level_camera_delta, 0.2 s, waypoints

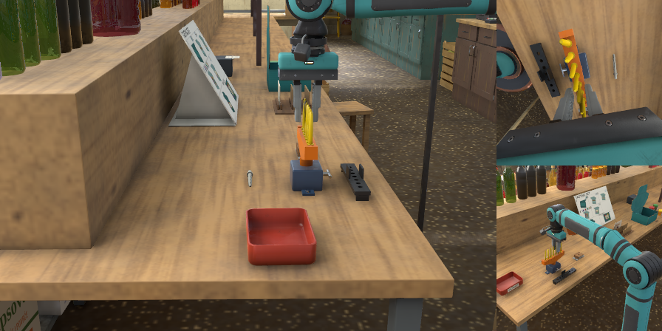R 113 259 1109, 0 100 0, -100 0 0, 22. Camera 1290, 0 31 95, 100 1 0

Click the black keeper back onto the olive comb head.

R502458499500500500500
